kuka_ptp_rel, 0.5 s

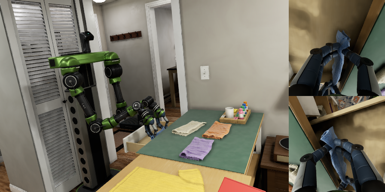R joints -33 11 104 -32 -76 -140, 547 2 804, 18 -3 -98, -97 17 -18, 2, tips 0 -19 144, 12 0 145, -12 0 145. L joints -10 2 116 -13 -69 -165, 545 170 803, 17 2 -99, 98 9 17, 1, tips 0 18 144, 12 0 145, -12 1 145. Torso joints 516. Base. Camera 1378 -1255 1437, -55 81 -22, 83 54 -12

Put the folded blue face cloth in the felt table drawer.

R: PTP_REL {A1 -1.63, A2 -4.21, A3 0.76, A4 0.41, A5 0.34, A6 2.80}
R: GRIP(0.1)
L: PTP_REL {A1 -0.54, A2 -4.62, A3 0.43, A4 0.03, A5 1.43, A6 1.20}
L: GRIP(0.0)
